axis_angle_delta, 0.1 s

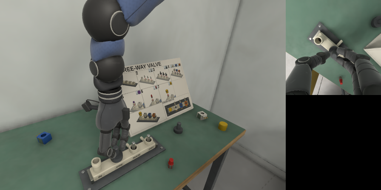R 695 -34 85, 1 -1 -100, 45 -90 1, 18, tips 0 -21 176, 15 19 178, -15 19 178. Base. Camera 412 152 439, 60 -66 -45, -73 -68 2

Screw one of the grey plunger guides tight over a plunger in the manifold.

position: -0.1 0.0 0.0; rotation: 0.00 0.00 1.00 23.5; gripper: 1.8; thumb: 0.0 -0.1 0.1; index: 0.0 0.1 0.0; middle: 0.0 0.0 0.0
base: 0.0 0.0 0.0
